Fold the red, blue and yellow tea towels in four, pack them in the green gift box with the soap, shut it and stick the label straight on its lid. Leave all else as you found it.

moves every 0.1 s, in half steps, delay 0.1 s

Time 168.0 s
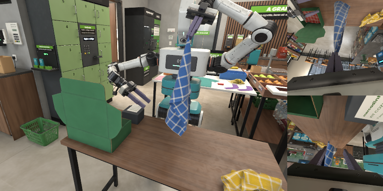C522 R508597460578553466540500592071e442564557 L549502429454567441588526461002e640495445

hold
hold
hold
hold
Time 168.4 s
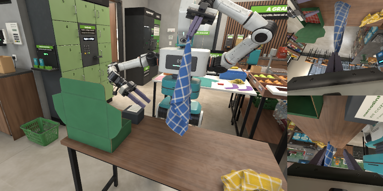C522 R508597460578553466540500592071e442564557 L549502429454567441588526461002e640495445

hold
hold
hold
hold
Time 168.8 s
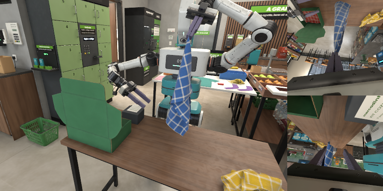C522 R508597460578553466540500592071e442564557 L549502429454567441588526461002e640495445

hold
hold
hold
hold
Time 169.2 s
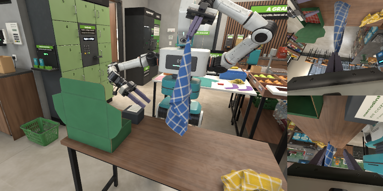C522 R508597460578553466540500592071e442564557 L549502429454567441588526461002e640495445

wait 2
L498500497505492506500
L496500495511482514500
L493500495512480516500
L493500495512480516500
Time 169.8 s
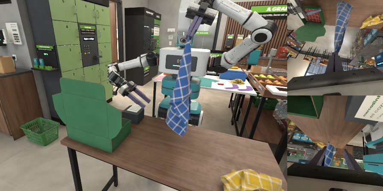C522 R508597460578553466540500592071e442564557 L549502429455567441589532468002e640494445

L493500495511482517500
L493500495511482517500
L493500495512480516500
L493500495512480516500
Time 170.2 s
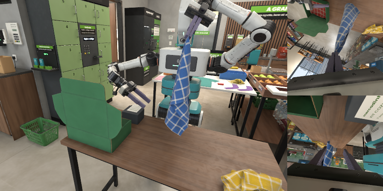C522 R508597460578553466540500592071e442564557 L547502427455567440587547487002e638494445

L493500495512482516500
L493500495512482516500
L493500495511482517500
L493500495511480517500
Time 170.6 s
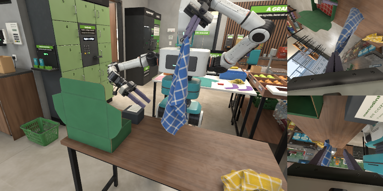C522 R508597460578553466540500592071e442564557 L545502426456567440582558505002e636494445

L493500495512480516500
L493500495512482516500
L493500495512482516500
L496500495511480517500
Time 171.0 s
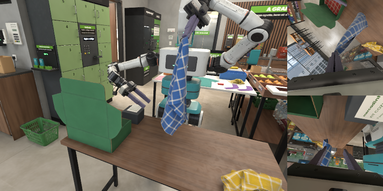C522 R508597460578553466540500592071e442564557 L544502425456567440572566522002e635494445

L495500497511480517500
L493500495512482516500e498494504
L493500495512482516500
L495500497511482517500
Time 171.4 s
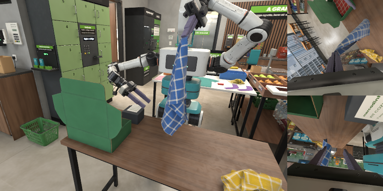C522 R508597460578553466540500592071e442564557 L543502424457567440561571536002e634493445

L493500495512482516500
L493500495512482516500
L492500496512480516500
L493500495511480517500
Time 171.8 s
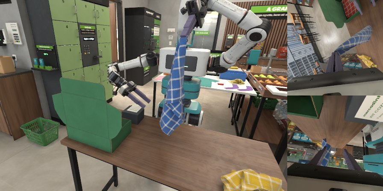C522 R508597460578553466540500592071e442564557 L541502423457568440543574552002e632493445

L493500495511482517500
L495500497511482514500
L496500498507488509500
hold
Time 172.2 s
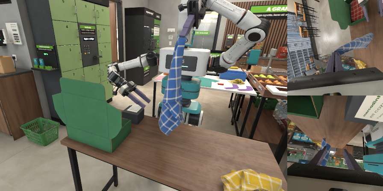C522 R508597460578553466540500592071e442564557 L540502422458568440527573563002e631493445

hold
hold
hold
hold
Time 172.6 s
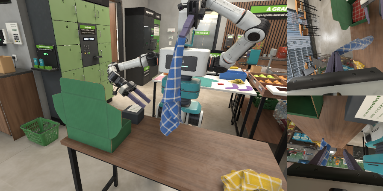C522 R508597460578553466540500592071e442564557 L540502422458568440526573564002e631493445

hold
hold
hold
hold
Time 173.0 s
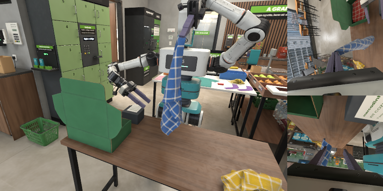C522 R508597460578553466540500592071e442564557 L540502422458568440526573564002e631493445

hold
hold
hold
hold
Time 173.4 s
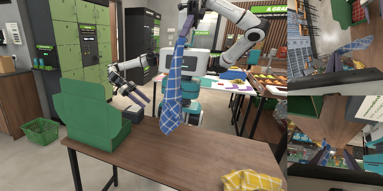C522 R508597460578553466540500592071e442564557 L540502422458568440526573564002e631493445

hold
hold
hold
hold
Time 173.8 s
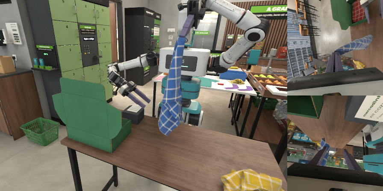C522 R508597460578553466540500592071e442564557 L540502422458568440526573564002e631493445

hold
L508502507509496498500
L514504512518490496500
L515504513519488495500
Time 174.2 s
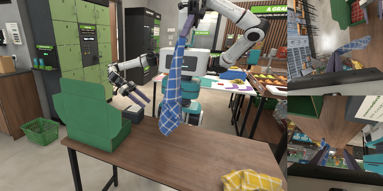C522 R508597460578553466540500592071e442564557 L541503423460571442525569568002e631493445

L515506513519488495500e497482515
L517506515520488497500e503476523
L518504514520488497500e503478523
L518504514520488497500e502480522
